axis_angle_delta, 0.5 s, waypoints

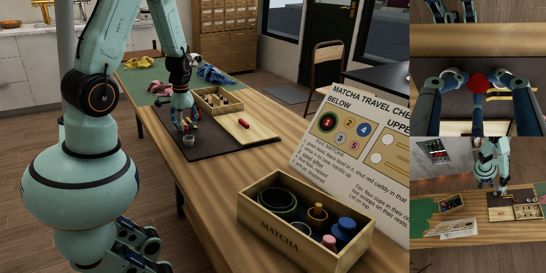R 280 145 55, 0 0 -100, 52 86 0, 37, tips 0 -26 145, 23 13 145, -23 13 145. Base. Camera -55 -878 583, 34 82 -47, 92 -39 -2

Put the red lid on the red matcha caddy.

position: 6.5 8.4 4.6; rotation: -0.12 0.98 0.18 0.1; gripper: 2.2; thumb: 0.0 2.0 -0.9; index: -2.6 -1.4 -1.4; middle: 2.5 -1.4 -1.3
base: 0.0 0.0 0.0
